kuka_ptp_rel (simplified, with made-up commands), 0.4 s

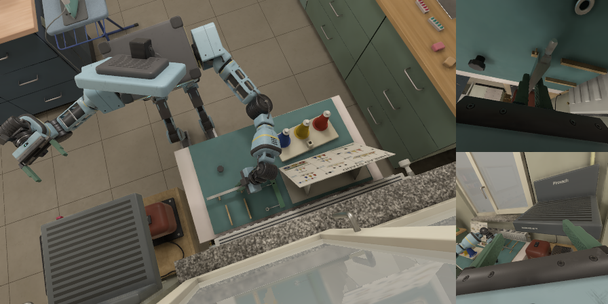R joints 41 65 53 121 -78 70 0, 418 -440 1218, 88 47 -7, 47 -88 -2, 110. L joints 98 25 -52 57 -88 85 112, 661 153 829, -1 -62 -79, 100 -2 0, 12. Torso joints 334. Base. Camera 858 123 2037, -30 4 -95, 35 94 -7

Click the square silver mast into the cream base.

L: PTP_REL {A1 6.39, A2 7.51, A3 -4.57, A4 7.44, A5 -5.21, A6 9.57, A7 5.25}
L: GRIP(0.0)
